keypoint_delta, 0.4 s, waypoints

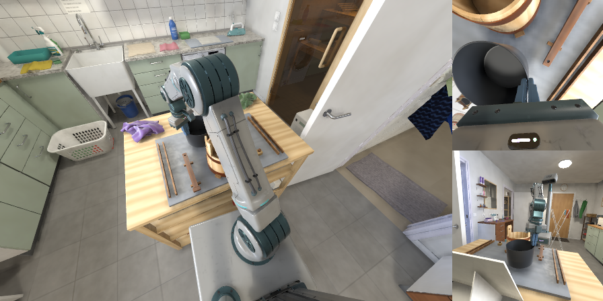R -200 536 554, 4 100 4, -58 6 -81, 3. Base. Head -18 51. Camera 1548, 0 78 63, 100 0 0

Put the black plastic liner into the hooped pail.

R543347459496500501503500507 B500500500
